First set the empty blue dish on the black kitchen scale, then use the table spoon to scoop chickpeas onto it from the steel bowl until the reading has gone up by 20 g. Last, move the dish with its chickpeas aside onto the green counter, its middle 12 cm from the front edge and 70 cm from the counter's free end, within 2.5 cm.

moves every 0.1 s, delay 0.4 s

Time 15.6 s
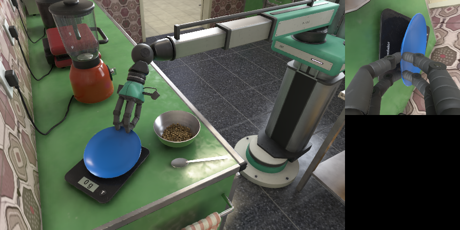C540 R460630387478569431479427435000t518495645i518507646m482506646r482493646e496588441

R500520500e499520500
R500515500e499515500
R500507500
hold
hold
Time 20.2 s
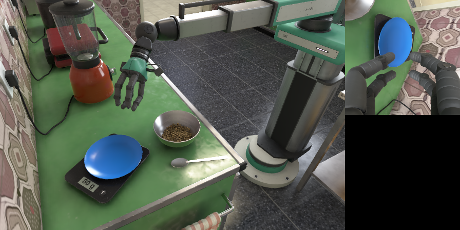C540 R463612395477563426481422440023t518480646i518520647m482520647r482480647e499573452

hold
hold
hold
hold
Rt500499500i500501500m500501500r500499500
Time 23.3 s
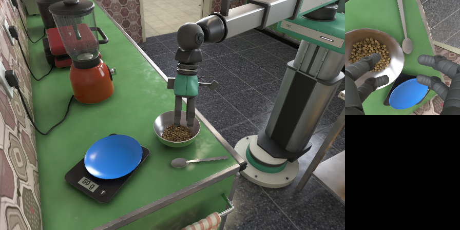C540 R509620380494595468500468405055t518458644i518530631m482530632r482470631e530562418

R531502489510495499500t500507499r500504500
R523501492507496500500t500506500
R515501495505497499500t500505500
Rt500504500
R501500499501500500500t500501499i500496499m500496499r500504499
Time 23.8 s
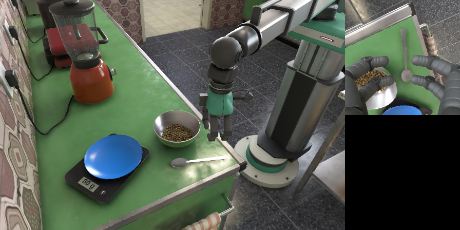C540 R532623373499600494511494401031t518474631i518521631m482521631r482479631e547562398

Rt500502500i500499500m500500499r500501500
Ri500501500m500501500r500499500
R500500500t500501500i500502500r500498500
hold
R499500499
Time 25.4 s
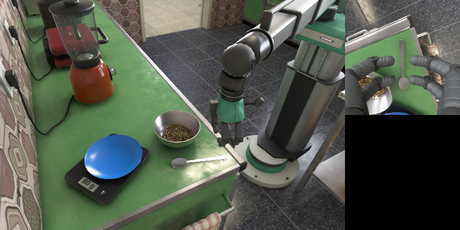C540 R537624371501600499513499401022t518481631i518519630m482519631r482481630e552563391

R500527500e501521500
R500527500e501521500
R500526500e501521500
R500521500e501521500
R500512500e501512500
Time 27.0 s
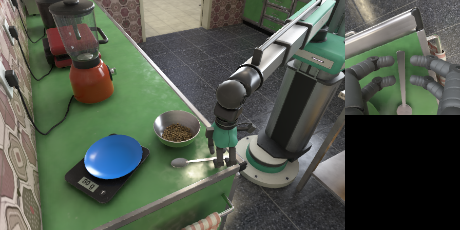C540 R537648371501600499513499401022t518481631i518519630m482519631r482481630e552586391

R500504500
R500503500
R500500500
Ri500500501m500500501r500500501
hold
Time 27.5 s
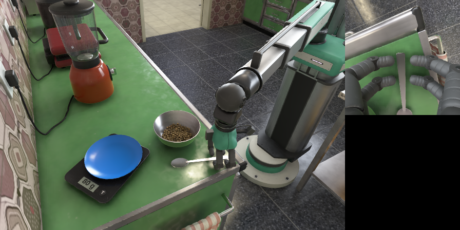C540 R537650371501600499513499401022t518481631i518519630m482519631r482481630e552589391

Rm500500501r500500501
hold
Rt500503501i500497500m500497501r500503501
Rt500505500i500495500m500495500r500505500
hold
Rt500504500i500495500m500495500r500505500
Ri500495500m500495500r500504500
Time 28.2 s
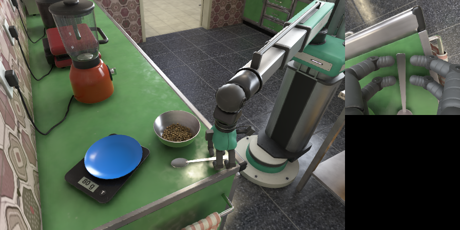C540 R537650371500600499513499401022t518481630i518519631m482519630r482481630e552589391

Rt500502500i500495500r500504500
Rt500500499i500497499m500497499r500503499
Rt500505496i500490494m500490494r500511494
Rt500510492i500483488m500483488r500518488
Rt500512492i500481487m500481487r500520487
Rt500511493
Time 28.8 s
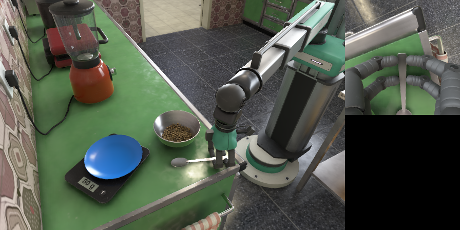C540 R537650371500600499513499401010t518487631i518513631m482513631r482487631e552589391

hold
hold
R500499500
R500496500e500496500
R500494500e500494500
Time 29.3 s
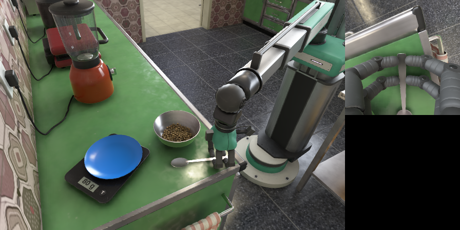C540 R537650371501600499513499401008t518487629i518512630m482512630r482487630e552589391

R500495500e500495500
hold
hold
R503500502500499500500
R508500504500497500500
R514500508500495500500
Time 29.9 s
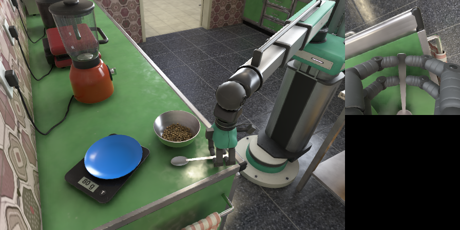C540 R537648371501600499513499401008t518487629i518512630m482512630r482487630e552587391

R520500511500493501500
R525500513500490501500
R528500515500489500500
R529500516500489500500
R529500515500489500500
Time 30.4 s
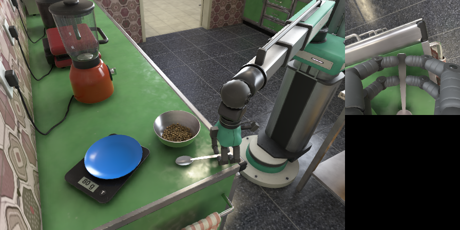C540 R541649373501600500519499402008t518487629i518512630m482512630r482487630e555587393

R526500514500491500500
R521500512500492500500
R515500508501494500500
R509500505501497500500
R504500502500498500500
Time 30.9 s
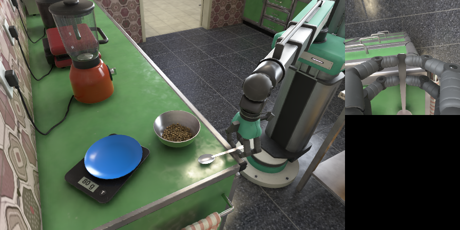C540 R557648381500600499539500408008t518487629i518512630m482512630r482487630e570587401

hold
hold
R500500500
hold
R500502500
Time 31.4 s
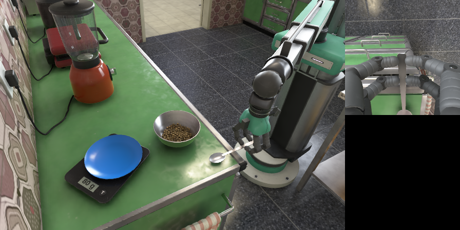C540 R563648385500600500546500411008t518487629i518512630m482512630r482487630e577587405

R500505500
R500505500
hold
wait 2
Rt500505498i500490495m500490495r500511494
Rt500500499i500499500m500499500r500501500
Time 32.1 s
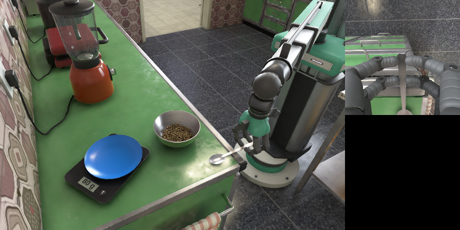C540 R563650385500600500546500411008t518487629i518512630m482512630r482487630e577589405

Rt500498500i500501500m500501500r500499500
Rt500497500i500503500m500503500r500497500
Rt500497500i500503500
Rr500498500
Rt500499500i500502500m500502500
Rt500500501i500502500r500499500
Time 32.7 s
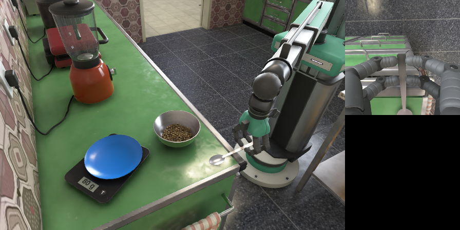C540 R563650385500600500546500411011t518486629i518513630m482513630r482486630e577589405

Rt500500501r500499500
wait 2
R500501500
R500504500
R500505500
R500504500
R500501500
hold
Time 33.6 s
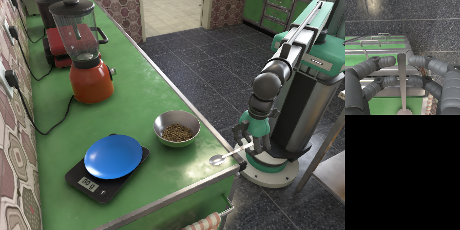C540 R563650385500600500546500411017t518483630i518517630m482516630r482484630e577589405

hold
Rt500501500
Rt500504499i500495498m500495498r500505498
Rt500503500i500498500m500498500r500502500
Rt500503499i500496499m500496499r500504499
Rt500507496i500490495m500490495r500510495
Rt500511493i500483490m500483490r500517490
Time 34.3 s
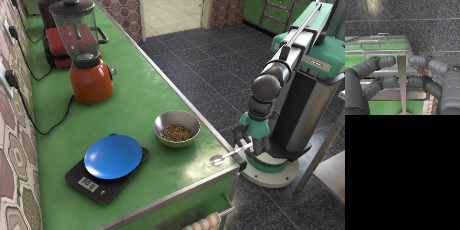C540 R563652385500600500546500411017t518484630i518517630m482516630r482484630e577590405

Rt500509494i500486491m500485491r500515491
Rt500507496i500488493m500488493r500512493
Rt500506497i500490495m500490495r500510495
Rt500505498i500492497m500491496r500509496
Rt500504498i500493497m500493496r500507496
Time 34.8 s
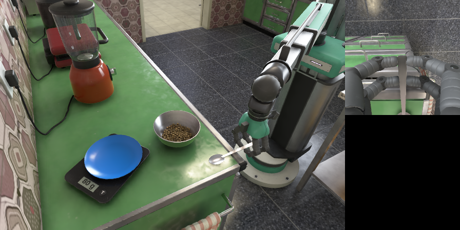C540 R563652385500600500546500411008t518488629i518512628m482512629r482488629e577590405

Rm500509503r500491503
Rm500510505r500490505
hold
Rm500502503r500498503
Rm500498503r500502503
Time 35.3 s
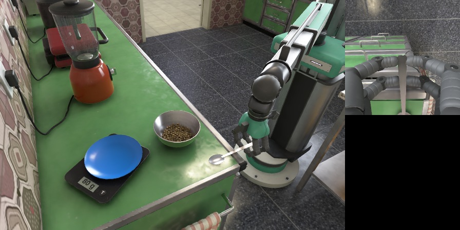C540 R563652385500600500546500411009t518488629i518512629m482512629r482488629e577590405

hold
Rm500498503r500502503
hold
hold
hold
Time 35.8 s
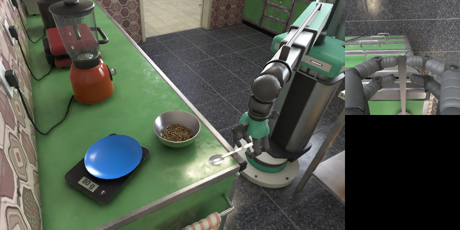C540 R563652385500600500546500411009t518487629i518512629m482520635r482480635e577590405

R500499500498500503500
R501499500496500506500
R502498501495500510500
R501497501493500513500
R501496501493500511500
R501497501495500508500
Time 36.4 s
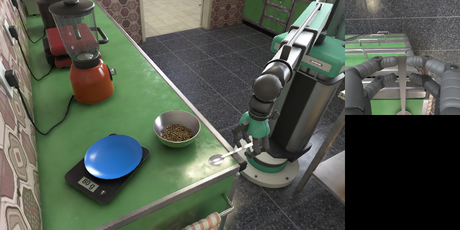C540 R563652384497600498546500411009t518487629i518512629m482518637r482482637e578590406

hold
R500499500
hold
hold
Rm500494502r500506502
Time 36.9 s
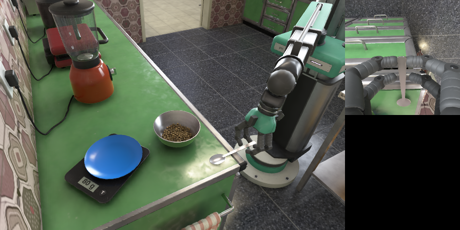C540 R563650385479597488546499411009t518487630i518512629m482518637r482482637e589590413

Rm500491498r500509498
Rm500489495r500511495
Rm500489494r500511494
Rm500489494r500511494
Rm500489494r500511494
hold
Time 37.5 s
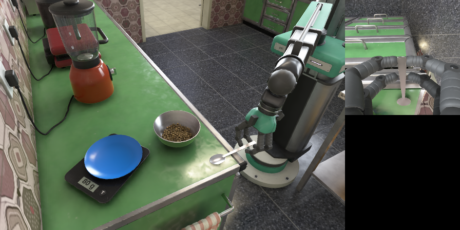C540 R563650385479597488546499411009t518487630i518512629m482514638r482485638e589590413

hold
hold
R500498500
R500492500e501492500
R500484500e501484500
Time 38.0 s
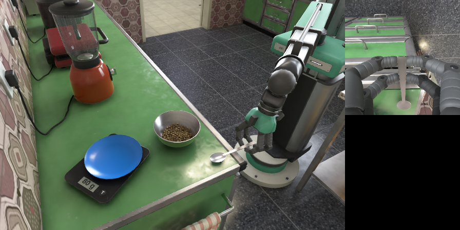C540 R563650385479597488546499411009t518487629i518512629m482512636r482488636e589590413

R500476500e503480501
R500472500e504478502
R500472500500500500500e503478502
R500473500e502479501
R500473500e501479500
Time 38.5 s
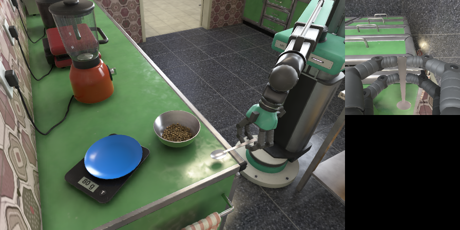C540 R563645385478597488546499411009t518487629i518512629m482512636r482488636e589587413

R500476500e500479500
R500483500e498482499
R500492500
hold
hold
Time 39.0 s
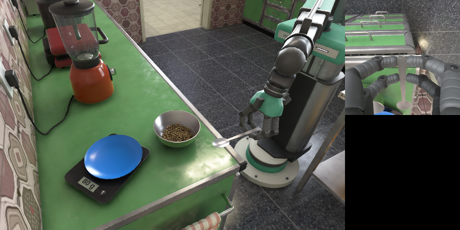C540 R563632384477597488546499411009t518487629i518512629m482512636r482488636e590574413

hold
hold
R500500499500502500500
R499500498500505500500
R498500497500508500500
R497500495500511500500
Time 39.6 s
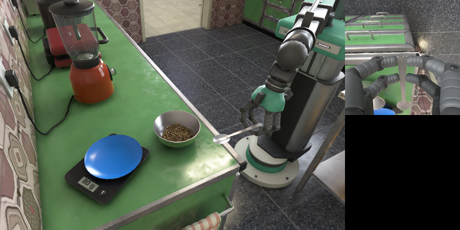C540 R563629384478597488546499411009t518487629i518512629m482512636r482488636e590569413

R496500493500514500500
R494501492500516499500
R492501491500517499500
R491500491500517500500
R490500491500517500500
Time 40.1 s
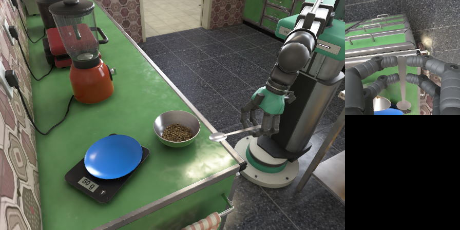C540 R562629383477597491533499405009t518487629i518512629m482512636r482488636e589569410

R488501490500517499500
R486501490500517499500
R485500490500517499500
R483500491500517499500
R482500491500517500500
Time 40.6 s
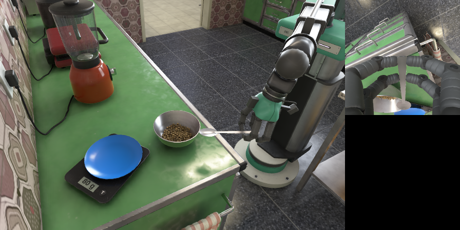C540 R557629378477597499500499400009t518487629i518512629m482512636r482488636e585569401

R481500492500517500500
R479500492500516500500
R477501492500516499500
R477501493500516499500
R478500494500515500500
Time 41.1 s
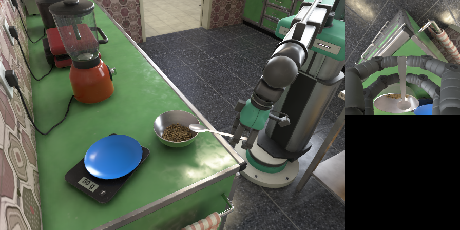C540 R548629373479598506467499405009t518487629i518512629m482512636r482488636e575569391

R482500496500513500500
R487500497500509500500
R491500498500505500500
R495500500500502500500
R498500500500501500500
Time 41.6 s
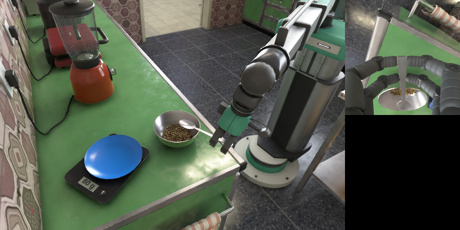C540 R535630370483598512441500420009t518487629i518512629m482512636r482488636e561569383

hold
hold
R500500500497500501500
R499501500492501502500
R498500500488502503500
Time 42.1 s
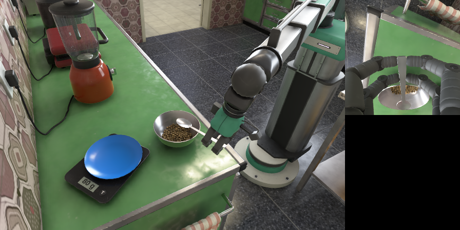C540 R532630369485598513435500424009t518487629i518512629m482512636r482488636e556569381

R498499500484502503500
R498497501483502503500
R497494502483503504500
R497492502483503504500
R498490502483502504500
R498487503483502504500
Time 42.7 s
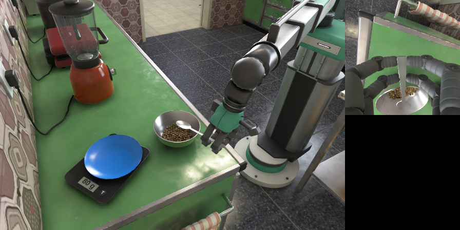C540 R531630368481598496433484427009t518487629i518512629m482512636r482488636e558569391

R498486505483503503500
R498485505483503502500
R499486504484502501500
R498491504487500495500
R497495504490498489500
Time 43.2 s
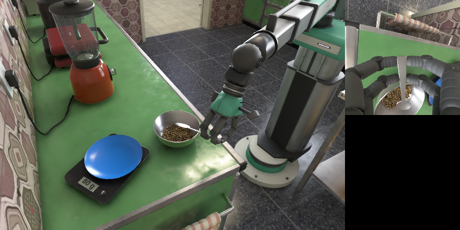C540 R530625369472590467432457440009t518487629i518512629m482512636r482488636e562569409

R496497503492498486500
R496496503493497485500
R495496504495496484500
R495496504496495484500
R497498503498492485500
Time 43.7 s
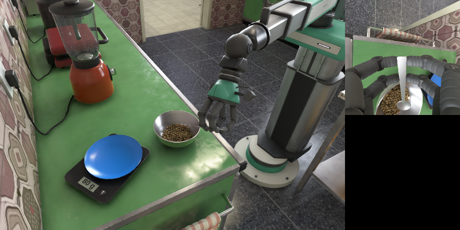C540 R528618371477580444428447455009t518487629i518512629m482512636r482488636e560569423

R497499503501490486500
R496498502502490486500
R496496502502490486500
R497498502504488488500
R498501501506487490500
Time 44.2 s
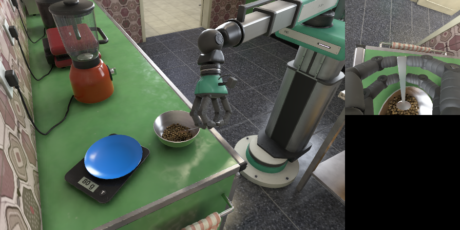C540 R527616372505577436419466453009t518487630i518512629m482512636r482488636e543569428

R498502500507487492500
R498503500508488494500
R497506502508491498500
R496508504507495502500
R495511505507498505500
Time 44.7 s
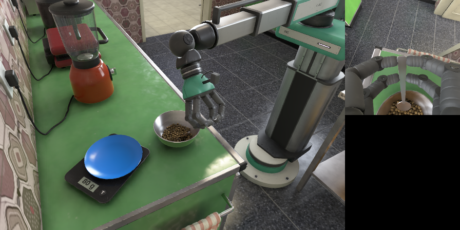C540 R527616374537575446426489434009t518487630i518512629m482512636r482488636e524569423

R494513505507500508500
R494513504507500509500
R495512504508500509500
R496510503507500509500
R497509502506500508500
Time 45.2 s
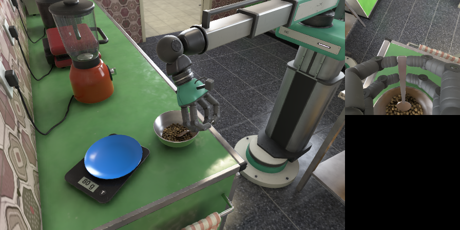C540 R525619376544581463435500424009t518487630i518512629m482512636r482488636e517569414

R498508501507500508500
R499508500507500509500
R499507501507500509500
R497506503506500507500
R496504503505500506500
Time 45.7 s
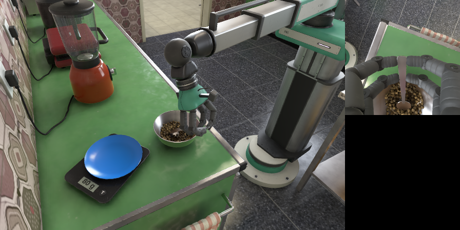C540 R522626378530592474435500424009t518487630i518512629m482512636r482488636e522569410

R496503503505500506500
R497503503505500506500
R498503502505500507500
R499502501505500507500
R500501500506500507500
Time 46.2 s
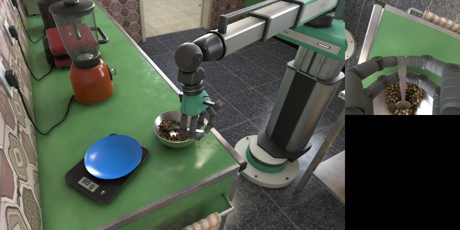C540 R520629380517598486435500424009t518487630i518512629m482512636r482488636e528569405

R500501500505500505500
R500501500503500504500
hold
hold
hold
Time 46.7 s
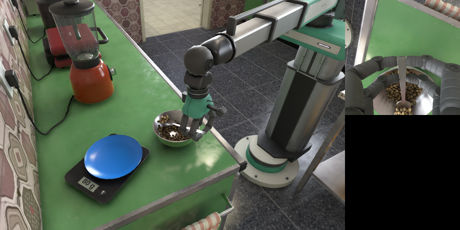C540 R519631381504600497435500424009t518487629i518512629m482512636r482488636e534569401

hold
hold
hold
hold
hold
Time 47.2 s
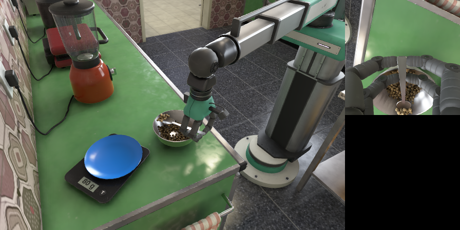C540 R519631381501600499435500424009t518487629i518512629m482512636r482488636e536569399

hold
hold
hold
hold
hold
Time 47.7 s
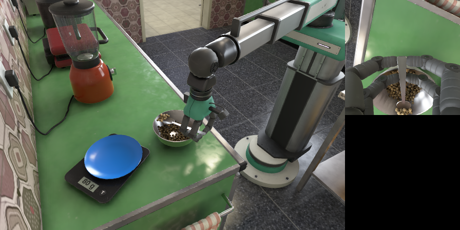C540 R519631381501600499435500424009t518487629i518512629m482512636r482488636e535569399

hold
hold
hold
hold
hold
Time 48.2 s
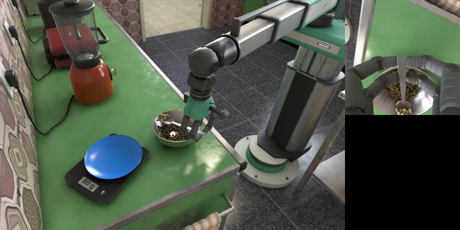C540 R519631381501600499435500424009t518487629i518512629m482512636r482488636e535569399

hold
hold
hold
hold
hold
